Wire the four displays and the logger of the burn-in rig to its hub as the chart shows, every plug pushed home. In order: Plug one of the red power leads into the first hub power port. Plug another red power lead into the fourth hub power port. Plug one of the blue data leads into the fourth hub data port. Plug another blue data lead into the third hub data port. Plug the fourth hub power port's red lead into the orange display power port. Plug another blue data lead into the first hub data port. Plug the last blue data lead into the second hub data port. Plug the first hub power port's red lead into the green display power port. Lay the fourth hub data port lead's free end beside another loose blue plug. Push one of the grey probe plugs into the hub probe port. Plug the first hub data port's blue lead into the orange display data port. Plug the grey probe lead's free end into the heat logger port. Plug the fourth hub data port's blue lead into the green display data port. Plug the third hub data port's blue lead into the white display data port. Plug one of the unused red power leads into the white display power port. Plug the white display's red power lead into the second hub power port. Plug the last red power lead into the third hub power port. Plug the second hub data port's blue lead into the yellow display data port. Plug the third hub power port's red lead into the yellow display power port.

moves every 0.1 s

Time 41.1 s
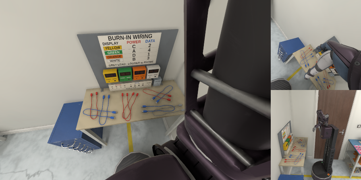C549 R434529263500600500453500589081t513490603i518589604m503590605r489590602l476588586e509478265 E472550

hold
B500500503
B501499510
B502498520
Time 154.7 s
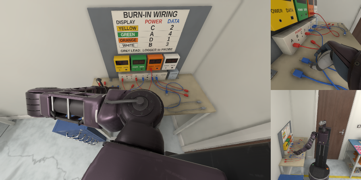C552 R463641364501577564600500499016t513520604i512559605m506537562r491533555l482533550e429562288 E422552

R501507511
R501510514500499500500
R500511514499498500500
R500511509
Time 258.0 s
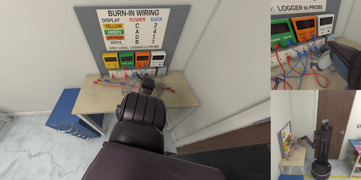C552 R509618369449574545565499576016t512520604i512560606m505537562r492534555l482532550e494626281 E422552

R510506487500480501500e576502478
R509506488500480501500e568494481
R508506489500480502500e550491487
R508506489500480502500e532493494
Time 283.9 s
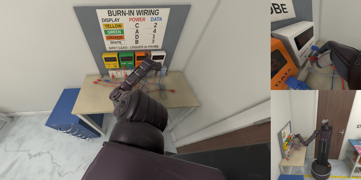C552 R539615401493577563599500512004t513527605i514551607m506537552r491536547l482535543e477604321 E422552

R498498500497511500500
R498498501498510500500
R499499500499506500500
hold
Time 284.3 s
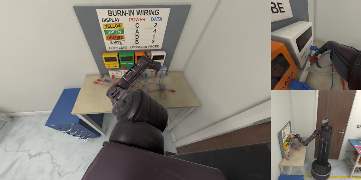C552 R539615401499579562600500501004t513527605i514551607m506537552r491536547l482535543e474600323 E422552

hold
hold
R499499501499501499500
R498499504499502499500
R498499505
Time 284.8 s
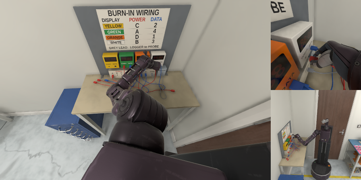C552 R539615402501579561600499499004t513527605i514551607m506537552r491536547l482535543e473599324 E422552

R498499505500501500500
R498499504
R498499503
R498500502t504515495i502483493
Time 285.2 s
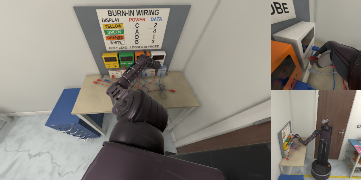C552 R539615404502579561600499498004t512528605i514551607m506537552r491536547l482535543e474598325 E422552

Rt504517494i502480492
Rt504519493i502478491
Rt504522492i503477490
Rt504524491i504475489
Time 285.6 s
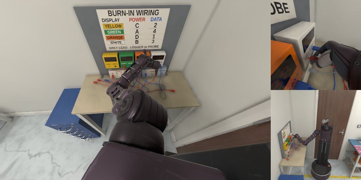C552 R539615404502579561600499498003t514529605i515551607m506537552r491536547l482535543e474598325 E422552

R498500501t504527488i504470485
R498500503t504530485i506467481
R497500504t504530484i508467481
R497500505t503530484
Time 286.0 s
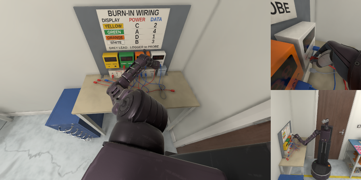C552 R538615405502580561600499498000t515531604i513549606m506537552r491536547l482535543e474598326 E422552

R497500506i507467481
hold
hold
R497501504
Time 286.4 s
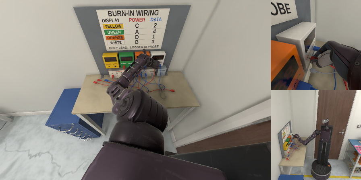C552 R538615406502580561600499498000t514531604i513550606m506537552r491536547l482535543e474597326 E422552

hold
R497501504
R497501505
R497501507
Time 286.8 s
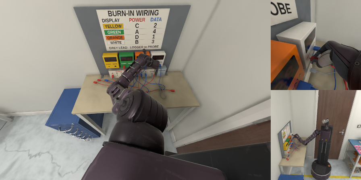C552 R538615406502580561600499498001t513531604i513551606m506537552r491536547l482535543e474597327 E422552

R496501508
R495501508
R495502509t507529485i508464480
R494502509
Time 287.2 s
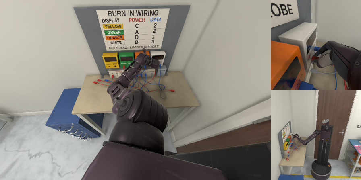C552 R538615407502580561600499497001t509532604i513553607m506537552r491536547l482535543e474597328 E422552

hold
R495503507t508529484
hold
hold
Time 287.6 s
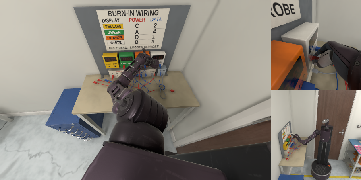C552 R537615408502579561600499497001t509532603i512554607m506537552r491536547l482535543e474596328 E422552

R498500502t505522490i506470487
R499499500500500500500t502508497i502489497
R499499500t500499500i500501500
R499500499t500497500i500503500
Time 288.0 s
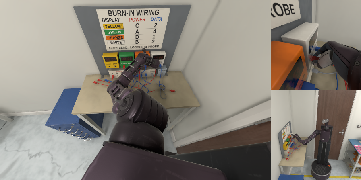C552 R538614407503580561600499497004t509530604i512556607m506537552r491536547l482535543e474596327 E422552

R500500495501498500500t500495500i499504499
R501501489502496500500t502490500i500506498m500499504r500498502l501498502
R502501486502495500500t503493500i500503498m500499503r500498503l500499502
R503501485502496500500t503496501i501500500m500499507r500499505l500498504
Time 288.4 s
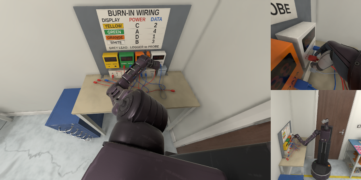C552 R538615403499578562600499502014t511522604i512560605m506536556r492534549l482534545e474599324 E422552

R502501487502496501500i500498500r500499503
R502500489502496500500i500498500m499500505r500500502
R501500492i500498500r500500502l501500501
Rr500500502l501500501
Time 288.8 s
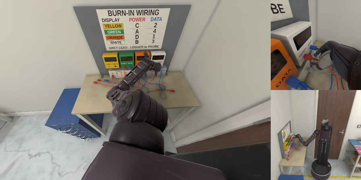C552 R539615399496577564600499506013t512522605i513558606m505536561r492534553l482533548e473602321 E422552

Ri500499500m500501502l501500501
Rr500500502l500500501
R500498499t501498500i500501500l500500502
R501490493500501500500
R502482487500503500500r500500501
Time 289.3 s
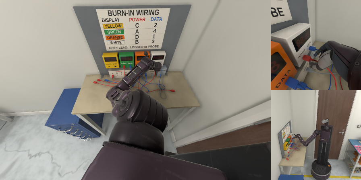C552 R539613398497577564600499505015t513520605i513559606m505537563r492534555l482533550e473602321 E422552

R506484482500509501500
R510492481500515501500
R513498482500519500500
R513501482500521499500
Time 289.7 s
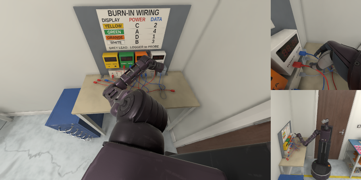C552 R544610390511577563599500483015t513520605i513559606m505537563r492534556l482533550e469598322 E422552

R513503483500521500500e497496502
R513504483500520500500
R514505483500520500500
R514507483500520500500
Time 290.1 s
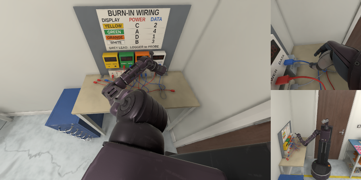C552 R551612383528577558589500455015t513520605i513559606m505537563r492534556l482533550e468597323 E422552

R513508484500520500500
R513509484500520500500
R514511484500520500500
R514512484500520500500
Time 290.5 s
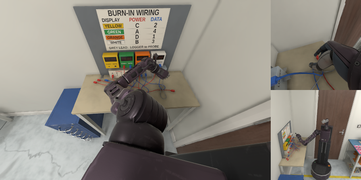C552 R557616377544577547573500432015t513520605i513559606m505537563r492534556l482533550e471596325 E422552

R514513484500520500500
R514513484500520500500e511490513
R514514484500520500500e509483517
R513515484500521500500e513485517
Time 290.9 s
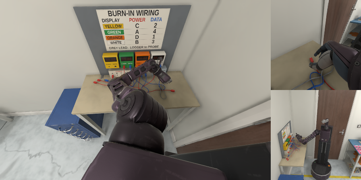C552 R563623370555577533550501414015t513520605i513559606m505537563r492534556l482533550e475593330 E422552

R514515484500520500500e518488517
R514517485499519500500e520487516
R511527488500516500500e522493512
R507535491500512500500e523504505
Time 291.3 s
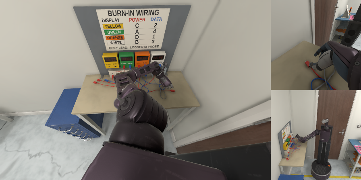C552 R569633364562577517527500404015t513520605i513559606m505537563r492534556l482533550e483588336 E422552

R503533494e519510500
R500524497
R499512499
hold
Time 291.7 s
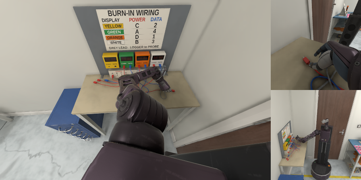C552 R569641363562577515524500403015t513520605i513559606m505537563r492534556l482533550e488592335 E422552

hold
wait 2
R505504501500502500500
R512508502500504501500
R516511503501504501500
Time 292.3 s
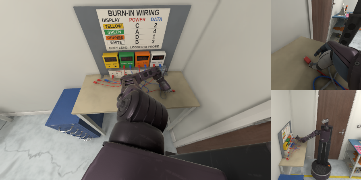C552 R572643364563577513521500402015t513520605i513559606m505537563r492534556l482533550e493592336 E422552

R514512503501503500500
R509511502500502500500
R505509500
R501505499
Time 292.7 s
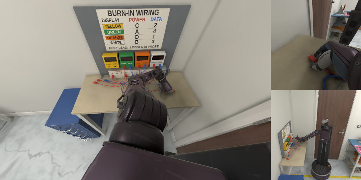C552 R576648365563577512518500402015t513520605i513559606m505537563r492534556l482533550e502594336 E422552

hold
Rt499500500
R499501499
hold
Rt499506500i500494500
hold
Ri500493500
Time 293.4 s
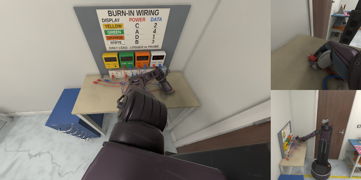C552 R576648365563577512518500402011t513523605i513556606m505537563r492534556l482533550e502594336 E422552

Rt499506499i500492499
Ri500492499
Rt499501500i500495499
Rt500509497i501489496m500500499r500500499l500500499
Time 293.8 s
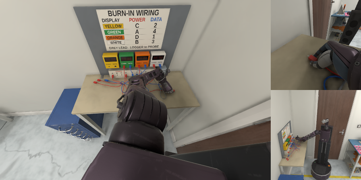C552 R576648365563577512518500402007t513525605i513553606m505537563r492534556l482533550e502594336 E422552

Rt501517494i503481492m500500497r500500497l500500498
Rt502523491i504477490l501500498
R499500499i504479491m500500497l501500498
R499499498m500500497r500500498l501501498
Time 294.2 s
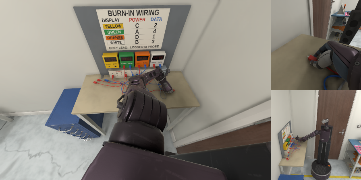C552 R576648365563577512518500402004t514527604i514550605m505537560r492534553l482533548e502594336 E422552

R501493495t501521492r500500498
R502487490500499500500t501519493i503482493m500500497r500500498l500500498
R500489478500497500500t501512496i502488496r500500498l500500498
R496495465500495500500t502509497i502490497m500500498r500500498
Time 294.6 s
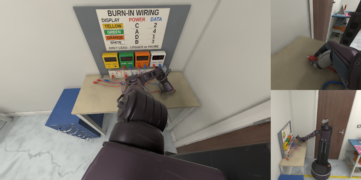C552 R577645361562577513520500402004t512527604i513551606m505537556r492534551l482533546e496594335 E422552

R492498459500494499500t503510497i502489496m500500498r500500498l500500498
R488498460500493499500t503513496i502486495m500500498r500501498l500501498e464513480
R483499464500493499500t502515495i502484494m500500498e463510479
R477500467500492499500t501513496i502487495m500500498r500501499
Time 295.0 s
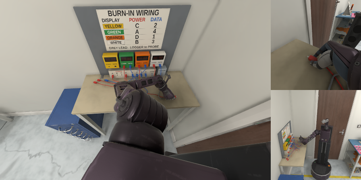C552 R572645345561577520530501405005t513527604i513551605m505537554r492535548l482534543e480598327 E422552

R472500471500491499500t501511497i502489497r500501499l500501499
R468499474500490500500t502510497i502490497
R464498481500489500500
R462498488499488499500r499501499
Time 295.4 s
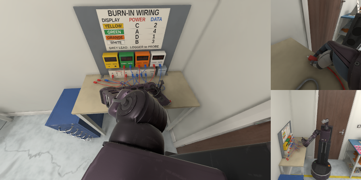C552 R559644335557577529544501410005t513527604i514551606m505537553r492535547l482535542e463598317 E422552

R460497494499487499500
R458495498500486500500e464486471
R458489500500485500500e465478474
R459483502500484500500e467476472
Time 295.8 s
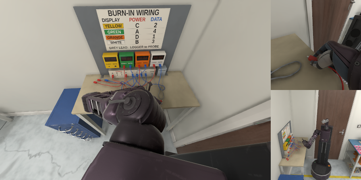C552 R542642335550577539561500421005t513527604i514551606m505537553r491536547l482535542e447592305 E422552

R460477504500483500500e469476469
R461472506501482500500t502512496i502487495
R461469507501482500500t502514495i502485494e474467473
R462469508500482500500t502516494i502483493e476454483
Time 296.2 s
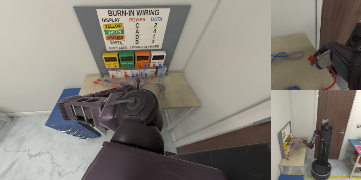C552 R525630338538577551579501439005t513527604i514551606m505537553r491536547l482535542e435580292 E422552

R462472513500483499500t503519493i503482492e481447493
R462477520500483499500t503521492i504480491e485447497
R462483528500483500500t503521492i502479490e492457501
R462487533500483500500t505521492i500479490e496468501
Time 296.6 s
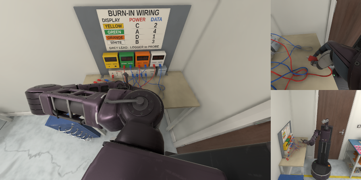C552 R508621346525577559592500461004t512527604i513550605m505537553r491536547l482535542e429559290 E422552

R462490536501483500500t505518493i503483493e498477501
R461490536501483500500t505516494i502485494e499479502
R461490536501484500500t504514495i502487495e500481505
R462490536501484500500t503512496i502489496
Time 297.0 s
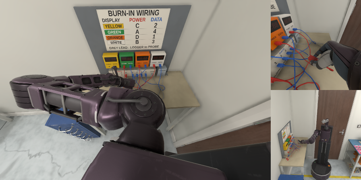C552 R492616362511577563599500483004t514527604i513551605m505537553r491536547l482535542e428551291 E422552

R463490536500483501500t501514496i502486495
R462490535500483501500t501516495i503484494
R462493536501484500500t501518494i503481493
R462499536501484500500t502520492i504479491
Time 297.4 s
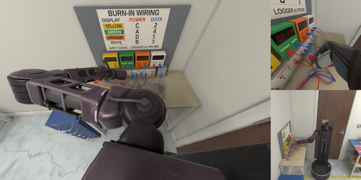C552 R475613377495577564600500507004t514527604i513551605m505537553r491536547l482535542e429549293 E422552

R464508534500484500500t503521492i504478491e505504517
R467519532500485500500
R477534522501489501500
R488545512501494501500
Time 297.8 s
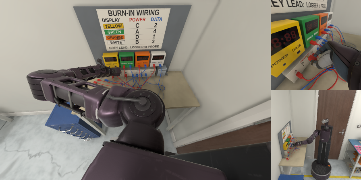C552 R461621390483577562596500527004t514528604i514551606m505537553r491536547l482535542e431556299 E422552

R495545506
R499539506500499500500
R501528507e511526508
R501518507
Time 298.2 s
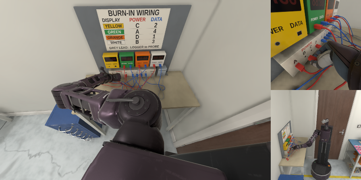C552 R460637394482576562596500529004t514528604i514551606m505537553r491536547l482535542e435573301 E422552

R501508503
R501502500t502514495i502485494
Rt500510497i501488496
hold
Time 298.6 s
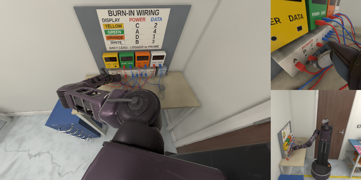C552 R460639395481576562596500529004t513527604i514551606m505537553r491536547l482535542e437575302 E422552

hold
hold
hold
hold
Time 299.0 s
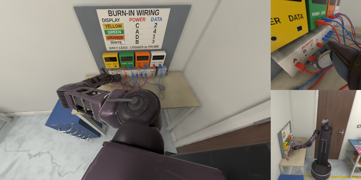C552 R460639395481576562596500529005t512527604i513551606m505537553r491536547l482535542e437574302 E422552

hold
R500499499501505501500
R500500499502509501500
R499500499502510500500
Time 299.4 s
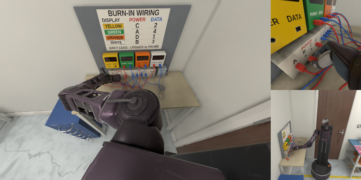C552 R460640395486575564598500521005t512527604i513551606m505537553r491536547l482535542e437577301 E422552

R500500499502509500500
R500500499501506500500
R501500500501503500500
R501499500
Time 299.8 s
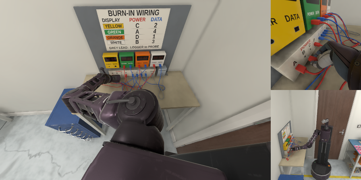C552 R460640395491574566599500514005t512527604i513551606m505537553r491536547l482535542e439581301 E422552

hold
hold
R499499501499501500500
R499499503497503500500
R499498505497503500500
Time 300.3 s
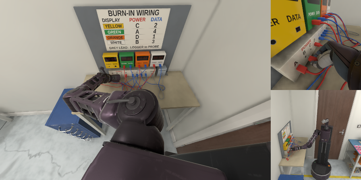C552 R460640396492576565599500512005t512527604i513551606m505537553r491536547l482535542e439581302 E422552

R499499504
R499499504500501500500
R498499504
Rt502512496i502486495
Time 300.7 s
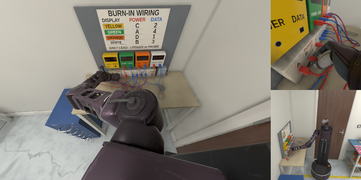C552 R459639398494576564600500510004t512527604i513551606m505537553r491536547l482535542e441581305 E422552

Rt503514495i503484494
Rt502516495i503482493
R499500501t503518494i504480492
Rt503520492i504477490
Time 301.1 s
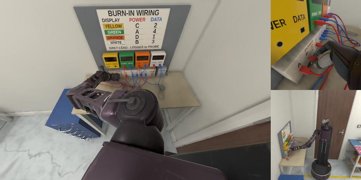C552 R459639398494577564600500510003t512528604i513551606m505537553r491536547l482535542e441581305 E422552

Rt503521492
Rt504527487i506471484
R498500502t505529486i506468483
R496500503t504528486i505468482
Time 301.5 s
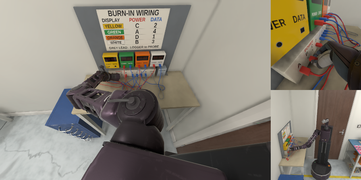C552 R459640399494577564600500509000t513531603i513550605m505537553r491536547l482535542e441581305 E422552

R496500504
R496500504
R496500505
R495500506
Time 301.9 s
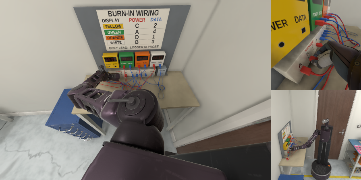C552 R459639399494577564600500509000t512531603i513551606m505537553r491536547l482535542e441582307 E422552

hold
hold
R494502504
R493502505
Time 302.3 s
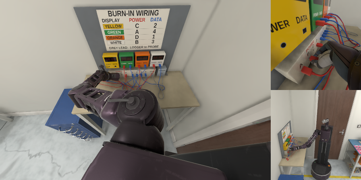C552 R458639400495577564600500509001t511531603i513552606m505537553r491536547l482535542e442582307 E422552

R492502507t505528485i507466481
R492501508
R492501509
R493501510
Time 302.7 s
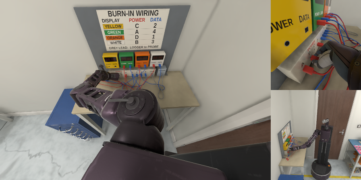C552 R457640401495577564600500508001t509532603i512554606m505537553r491536547l482535542e442582309 E422552

hold
hold
R494501504
hold
hold
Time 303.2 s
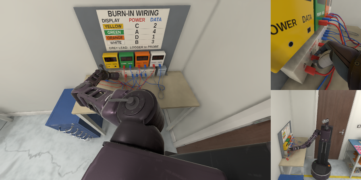C552 R457639402495577564600500508000t509533602i512555606m505537553r491536547l482535542e443582310 E422552

Re504506500
Re507515498
Re510520497
Re513522497
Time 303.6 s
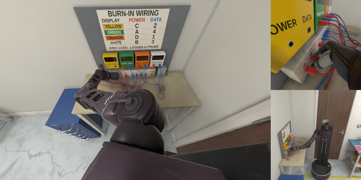C552 R457639402495577564600500508000t508533602i512555606m505537553r491536547l482535542e445587308 E422552

Re515522499
Re517522501
Re519521503
Re521520505
